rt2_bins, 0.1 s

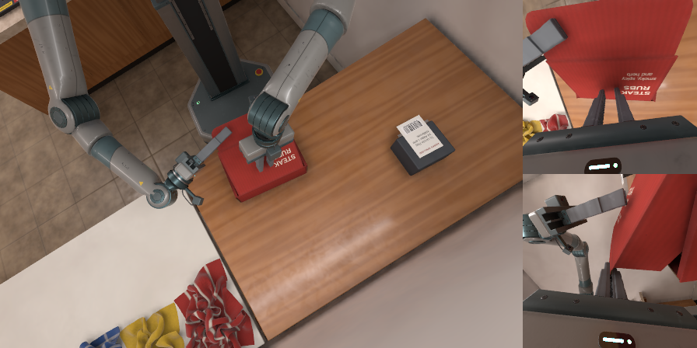R 566 -67 189, -29 95 11, -41 -2 -91, 2. L 684 -9 137, 2 -20 -98, -8 98 -20, 22. Base. Camera 957 -9 922, -30 -3 -95, 41 90 -16

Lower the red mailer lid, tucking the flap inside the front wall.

0 127 128 127 128 119 127 255 127 128 126 128 128 128 212 128 128 128
